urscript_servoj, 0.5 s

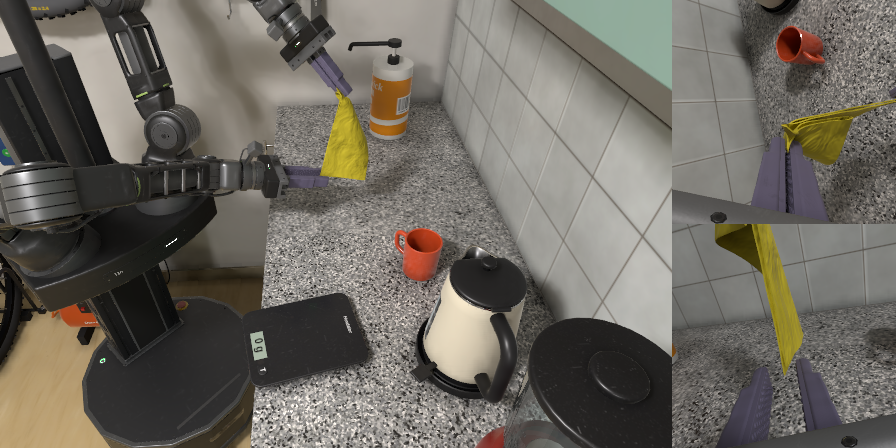R joints -12 62 49 117 15 -45 -66, 401 359 1032, 48 84 -26, 87 -50 0, 24. L joints 37 -34 14 114 -5 48 76, 420 417 1234, 64 22 -73, -72 -15 -68, 2. Torso joints 552. Camera 1004 -268 1650, -50 56 -66, 75 66 0
servoj([-0.2083, 1.0832, 0.8567, 2.0353, 0.2673, -0.7875, -1.1435]) # right
rq_move(199) # right
servoj([0.6395, -0.5875, 0.2377, 1.9924, -0.0852, 0.8296, 1.3259]) # left
rq_move(250) # left
set_torso([0.552])

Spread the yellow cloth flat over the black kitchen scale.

servoj([-0.2136, 1.0829, 0.8539, 2.0197, 0.2744, -0.7738, -1.1470]) # right
rq_move(211) # right
servoj([0.6392, -0.5879, 0.2374, 1.9931, -0.0849, 0.8287, 1.3258]) # left
rq_move(248) # left
